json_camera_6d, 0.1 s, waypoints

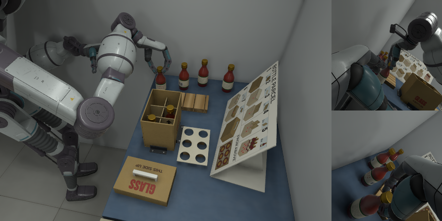R -28 -198 1074, 18 86 47, 98 -19 -3, 21, tips 21 35 153, 30 79 154, 6 73 154. L -291 -233 1119, 48 79 -39, -87 48 -9, 119, tips 21 13 152, 30 -130 154, 6 -130 154. Camera 776, -3 -70 -72
{"right": {"position": [-0.028, -0.198, 1.074], "rotation": [-0.066, -0.468, 0.881, 0.982, -0.189, -0.027], "gripper": 0.021, "thumb": [0.021, 0.035, 0.153], "index": [0.030, 0.079, 0.154], "middle": [0.006, 0.073, 0.154]}, "left": {"position": [-0.291, -0.233, 1.119], "rotation": [-0.113, -0.386, -0.915, -0.872, 0.479, -0.094], "gripper": 0.119, "thumb": [0.021, 0.013, 0.152], "index": [0.030, -0.130, 0.154], "middle": [0.006, -0.130, 0.154]}}

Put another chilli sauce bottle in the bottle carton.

{"right": {"position": [-0.027, -0.203, 1.067], "rotation": [-0.075, -0.466, 0.881, 0.980, -0.196, -0.020], "gripper": 0.005, "thumb": [0.023, 0.049, 0.149], "index": [0.029, 0.070, 0.152], "middle": [0.006, 0.068, 0.152]}, "left": {"position": [-0.291, -0.233, 1.119], "rotation": [-0.113, -0.386, -0.915, -0.872, 0.480, -0.094], "gripper": 0.119, "thumb": [0.021, 0.013, 0.152], "index": [0.030, -0.130, 0.154], "middle": [0.006, -0.130, 0.154]}}
